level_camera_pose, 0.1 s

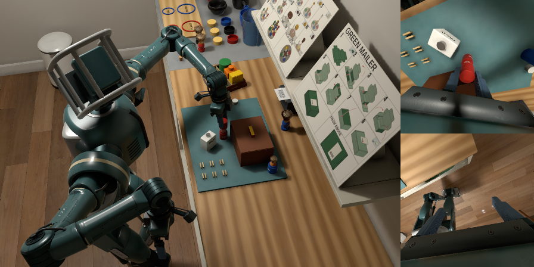R -144 1123 665, 0 100 0, -4 0 -100, 110. L 44 1290 1283, 11 99 -4, 35 0 94, 32. Base. Camera 2242, -3 73 69, 100 4 0
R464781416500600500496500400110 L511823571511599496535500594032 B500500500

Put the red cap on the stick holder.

L511825571511599496535500594000
